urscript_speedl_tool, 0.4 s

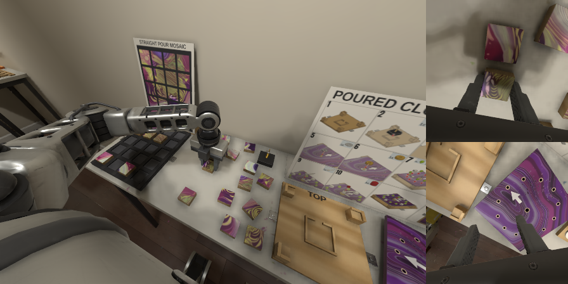R 402 302 13, 0 100 0, 95 0 32, 58. L -12 416 314, 0 100 0, 90 0 -43, 41. Base. Head 25 44. Camera 433, 0 69 72, 100 0 0

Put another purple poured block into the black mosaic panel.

speedl(in_tool([0.000, 0.000, 0.000, 0.00, 0.00, 0.00]), a=5) # right
rq_move(121) # right
speedl(in_tool([-0.003, -0.029, -0.078, 0.00, 0.00, -0.16]), a=5) # left
rq_move(253) # left
set_base([0.000, 0.000, 0.000])
set_head([0.00, 0.00])
